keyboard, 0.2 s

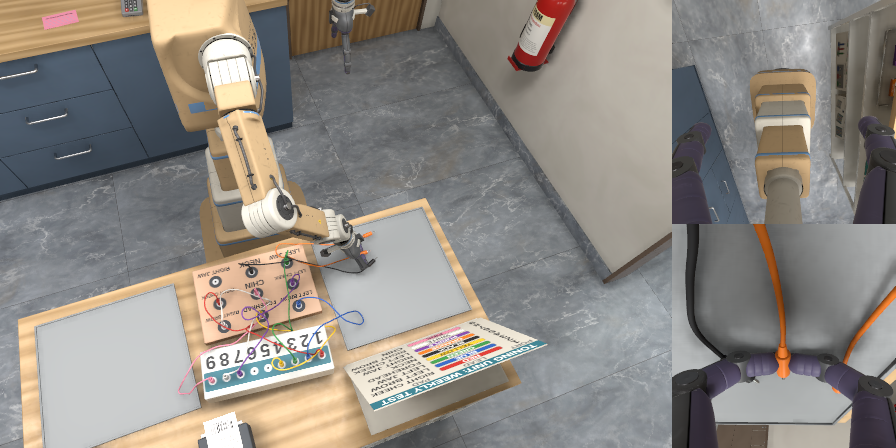R 127 1305 608, 41 90 12, -27 -1 96, 6, tips 0 -12 128, 0 11 129. L 47 962 1093, 0 100 0, 26 0 -97, 126, tips 0 75 146, 0 -74 147. Base. Camera 1310, 3 88 48, 100 -3 0

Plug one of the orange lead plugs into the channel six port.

R> r1 x6 thumb 0 1 0
